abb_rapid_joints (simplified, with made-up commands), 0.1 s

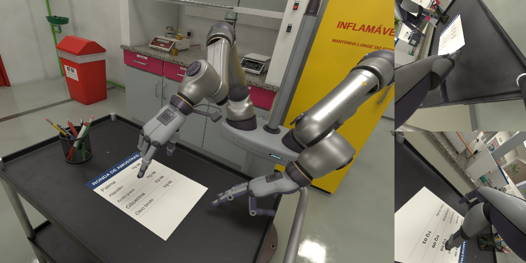R joints -18 43 85 -71 41 61, 687 -153 965, 4 -23 -97, 100 -4 5, 66, tips 17 -9 137, 28 111 138, 6 36 99, -11 31 88. L joints -11 40 88 8 29 -72, 594 130 869, 17 14 -98, -37 93 6, 34, tips 61 -114 82, 34 -160 104, 5 -170 111, -10 -25 92. Camera 1031 157 1340, -75 -42 -51, -54 83 11
T_ROB_R: MoveAbsJ [-18.4,43.2,84.6,-70.8,41.4,61.2], v10, fine, tool0;
T_ROB_R: g_MoveTo 65.8;
T_ROB_R: Set_thumb [16.7,-8.8,136.7];
T_ROB_R: Set_index [28.0,110.7,137.9];
T_ROB_R: Set_middle [5.5,36.3,98.5];
T_ROB_R: Set_ring [-10.9,30.5,87.9];
T_ROB_L: MoveAbsJ [-11.0,40.3,88.4,8.2,28.9,-71.7], v10, fine, tool0;
T_ROB_L: g_MoveTo 33.9;
T_ROB_L: Set_thumb [61.3,-114.4,81.6];
T_ROB_L: Set_index [33.6,-159.7,104.4];
T_ROB_L: Set_middle [5.5,-169.9,110.7];
T_ROB_L: Set_ring [-10.3,-24.8,92.1];

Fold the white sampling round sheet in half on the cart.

T_ROB_R: MoveAbsJ [-16.9,44.5,87.1,-70.1,34.9,66.9], v300, fine, tool0;
T_ROB_R: g_MoveTo 65.7;
T_ROB_R: Set_thumb [16.4,-9.0,137.1];
T_ROB_R: Set_index [27.4,111.0,137.8];
T_ROB_R: Set_middle [5.5,36.2,98.3];
T_ROB_R: Set_ring [-10.9,30.6,88.0];
T_ROB_L: g_MoveTo 33.8;
T_ROB_L: Set_thumb [62.2,-114.7,81.1];
T_ROB_L: Set_index [33.4,-160.2,104.5];
T_ROB_L: Set_middle [5.5,-170.4,110.3];
T_ROB_L: Set_ring [-10.2,-24.9,88.1];
